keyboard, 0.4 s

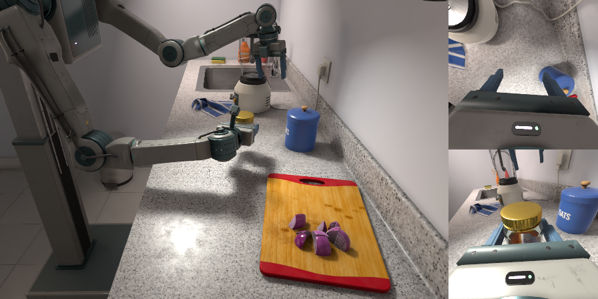R 68 433 931, 34 14 93, 94 0 -34, 73. L 178 322 1142, 17 99 -1, 81 -14 -58, 85. Camera 529, 0 49 87, 100 0 0

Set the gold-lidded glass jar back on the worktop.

R> a35 s103 e3 x10 L> s1
